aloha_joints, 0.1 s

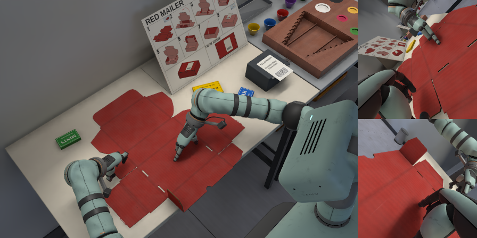R joints 57 31 -38 82 104 -89 -20, 525 -53 11, 1 1 -100, 2 100 1, 60, tips 11 -12 103, 12 86 105, 5 37 61. L joints 58 34 -26 60 112 -85 -40, 621 153 23, 8 -17 -98, -21 96 -18, 26, tips 13 -13 91, 13 -65 91, 5 -37 62. Torso joints 212. Base. Camera 34 432 1116, 44 -41 -80, -69 -72 -1
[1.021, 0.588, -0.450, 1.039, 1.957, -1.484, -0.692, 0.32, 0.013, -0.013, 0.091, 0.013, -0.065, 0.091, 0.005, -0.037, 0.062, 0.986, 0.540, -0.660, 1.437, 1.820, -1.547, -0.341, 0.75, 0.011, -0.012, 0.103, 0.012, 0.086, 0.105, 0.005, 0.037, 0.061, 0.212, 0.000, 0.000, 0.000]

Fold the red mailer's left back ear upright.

[1.047, 0.566, -0.446, 0.963, 1.941, -1.476, -0.740, 0.33, 0.013, -0.013, 0.091, 0.013, -0.066, 0.092, 0.005, -0.036, 0.063, 0.978, 0.534, -0.665, 1.424, 1.809, -1.542, -0.351, 0.56, 0.012, -0.008, 0.104, 0.013, 0.086, 0.104, 0.005, 0.037, 0.060, 0.211, 0.000, 0.000, 0.000]
